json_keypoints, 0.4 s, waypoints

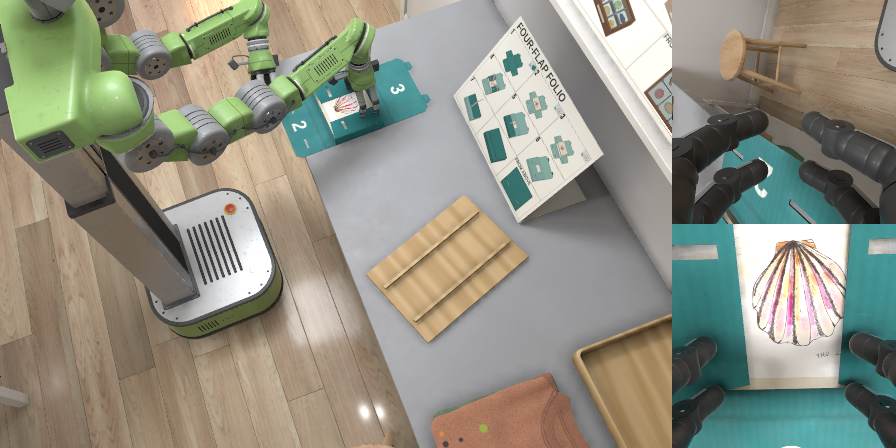R 627 -3 31, 1 -1 -100, 1 100 -1, 84, tips 19 -50 147, 18 50 147, -18 50 147, -18 -50 146. L 375 72 45, -20 -79 -59, -18 62 -77, 20, tips 18 18 146, 18 -18 147, -18 -18 146, -18 18 146. Base. Camera 264 -984 1538, 9 40 -91, 93 -37 -7
{"right": {"points": [625.9, -1.7, 150.8, 626.0, -54.9, 31.3, 627.1, 49.0, 30.2], "thumb": [18.6, -50.2, 146.7], "index": [18.4, 49.7, 146.7], "middle": [-18.4, 49.7, 146.5], "ring": [-18.4, -50.0, 146.4]}, "left": {"points": [399.4, 166.2, 115.2, 371.6, 84.4, 29.6, 378.8, 59.7, 60.2], "thumb": [18.4, 18.1, 146.3], "index": [18.4, -17.9, 146.6], "middle": [-18.4, -18.2, 146.4], "ring": [-18.4, 18.3, 146.4]}, "base": [0.0, 0.0, 0.000]}

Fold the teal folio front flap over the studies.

{"right": {"points": [625.7, -3.5, 145.1, 625.4, -55.1, 25.0, 626.2, 48.6, 25.2], "thumb": [17.6, -49.2, 146.8], "index": [18.4, 50.1, 146.8], "ring": [-18.4, -49.2, 146.6]}, "left": {"points": [397.9, 170.4, 79.4, 379.0, 84.2, -4.3, 389.5, 61.1, 26.7], "index": [18.4, -17.8, 145.9], "middle": [-18.4, -18.3, 146.4], "ring": [-18.4, 18.3, 146.2]}, "base": [-0.1, 0.1, 0.000]}
